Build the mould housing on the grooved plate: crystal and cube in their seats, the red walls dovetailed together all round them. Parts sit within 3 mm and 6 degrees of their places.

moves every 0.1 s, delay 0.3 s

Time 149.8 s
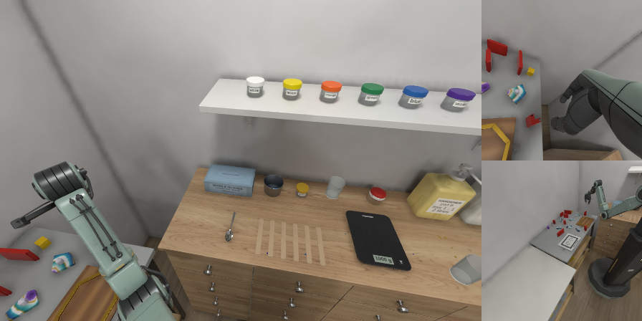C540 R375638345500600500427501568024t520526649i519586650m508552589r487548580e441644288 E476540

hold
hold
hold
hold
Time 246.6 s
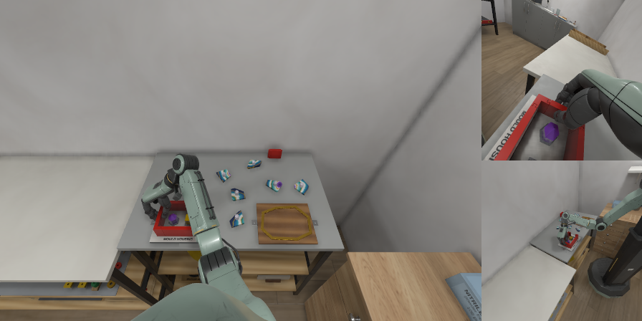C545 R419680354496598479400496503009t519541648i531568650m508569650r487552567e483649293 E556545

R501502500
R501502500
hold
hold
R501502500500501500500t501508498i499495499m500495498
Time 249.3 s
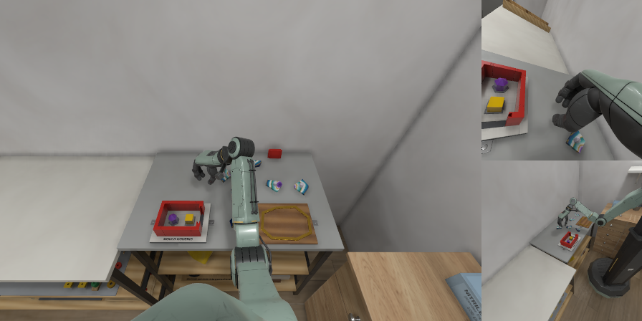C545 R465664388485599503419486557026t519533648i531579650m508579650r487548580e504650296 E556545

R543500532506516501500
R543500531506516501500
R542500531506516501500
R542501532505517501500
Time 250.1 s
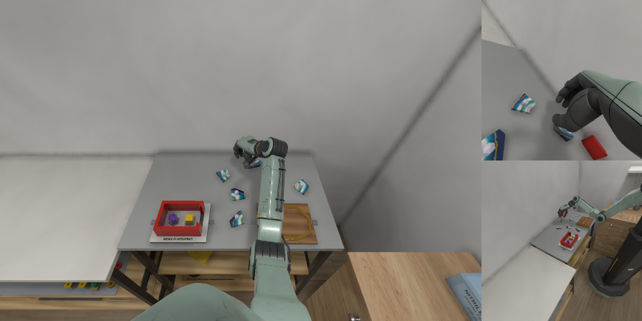C545 R504664416487596524456473585026t519533648i531579650m508579650r487548580e516647299 E556545

R542501532506516501500
R541503532506517501500
R540506531505516501500
R534511527505514500500
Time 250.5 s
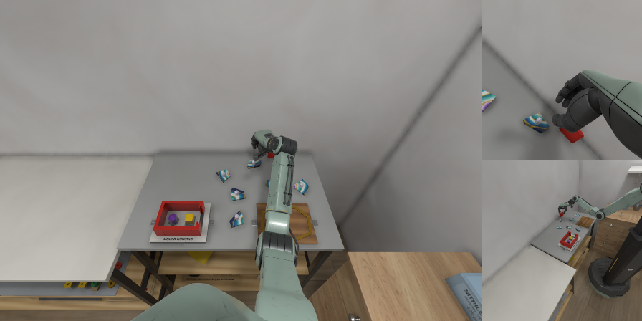C545 R523664430493594534478465591026t519533648i531579650m508579650r487548580e521643303 E556545

R527515522504511500500
R515517513503507500500
R506515506
R500510501501501499500
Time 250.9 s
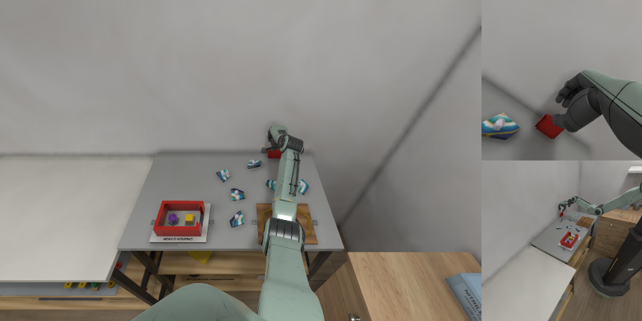C545 R541666443500591541500459591026t519533648i531579650m508579650r487548580e525636309 E556545

R499503500
R499501500
hold
R500502500
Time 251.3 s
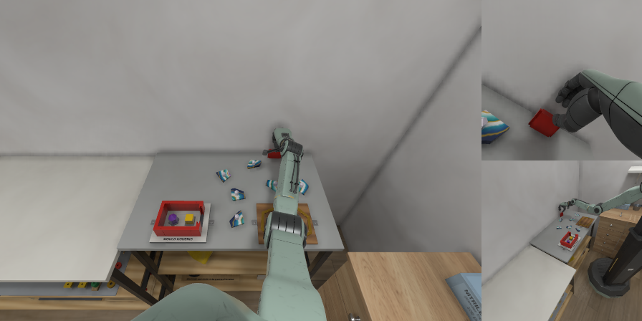C545 R546672447502590544506456590026t519533648i531579650m508579650r487548580e526633311 E556545

R499513500
R499524500500501500500t500501500i500499500m500499500
R499525500t500504500i500496500m500496500
R499519500m500496500
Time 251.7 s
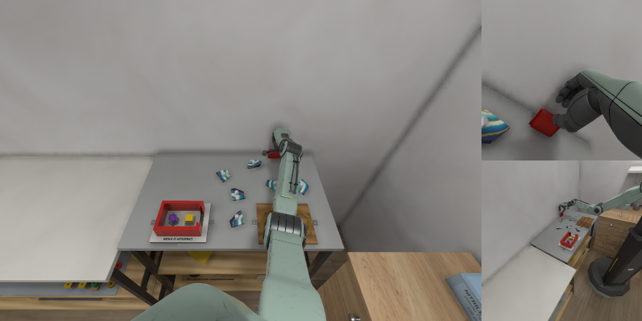C545 R546673447503590544506456590026t519533648i531579650m508579650r487548580e526633311 E556545

R499510500t500504500i500496500m500496500
R499503500t500504500i500496500m500495500
R500500500i500496500
Rt500504500i500496500m500495500
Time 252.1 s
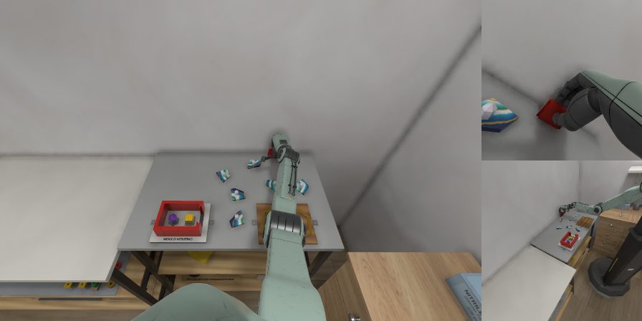C545 R545683447503590544506456590020t519536648i531576650m508575650r487548580e526632312 E556545

Rt500500499i499500500m500499500
Rt501507498i499498499m500497498r500500499
Rt501514496i499495498m499495497r500500496
R500498500t502518495i499492498m499492497
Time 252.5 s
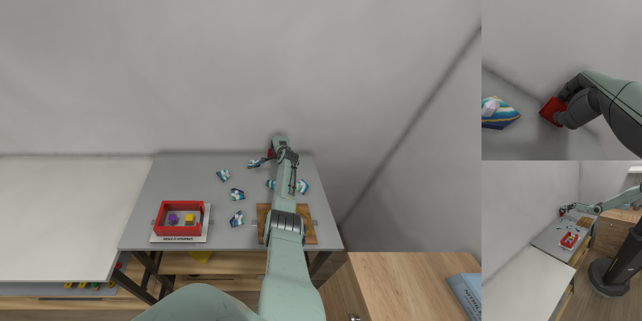C545 R545684447503590544506456590014t519539649i531572650m508572650r487548580e526632312 E556545

R499486499i499493498m499493497r500500496
R498473497500499500500t501516495i499492498m500493497r500500497
R494464493500497500500m500493497r500500497
R490462488499494499500t501517495r500500497
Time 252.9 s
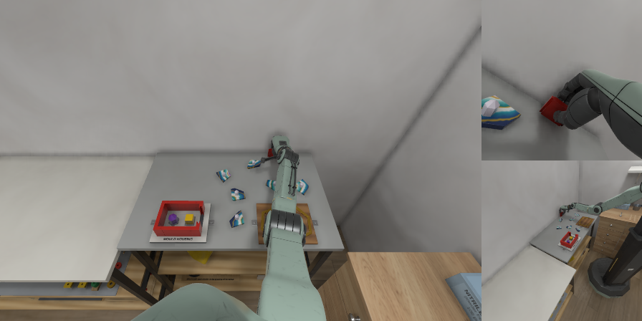C545 R545684447503590544506456590011t520541648i531571649m508570649r487548576e526632312 E556545

R483465480499490499500r500501497
R475473471499486498500
R469483464498483498500r500501497
R466491462498481498500
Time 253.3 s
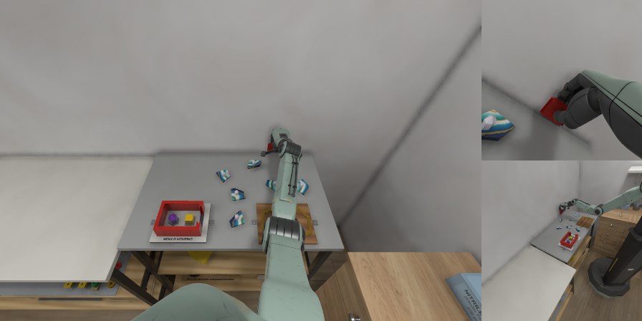C545 R543669444502590543502457590010t519541648i531570650m508569649r487548573e525636309 E556545

R466497462498480498500
R466500462498480498500r500502498
R466501461498481498500
R466501461498481498500
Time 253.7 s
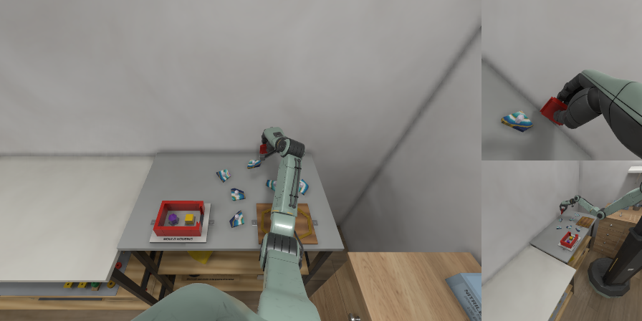C545 R530661430495591541479458589010t519541649i531570650m508569649r487550569e523645300 E556545

R466500462498480498500
R465500462497480498500
R465500462497480498500
R466500462497481498500
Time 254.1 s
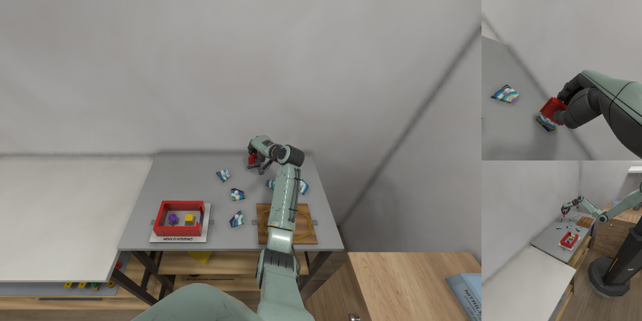C545 R514661413488592537453462580010t519541649i531570650m508569649r487552567e520651292 E556545

R466500461498481498500
R465500461498480498500
R465501462497480498500
R465501463497481498500
